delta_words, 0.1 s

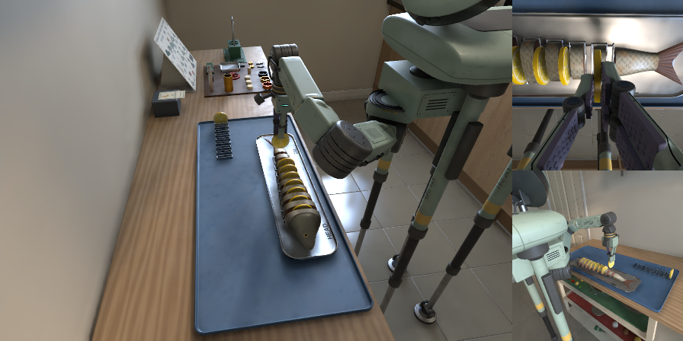R 67 561 887, -1 100 1, -14 -1 99, 7. Base. Camera 700, -2 63 78, 100 2 0

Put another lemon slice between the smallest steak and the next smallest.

R right 11 down 27 near 12 tipright 1 open 1 B500500500
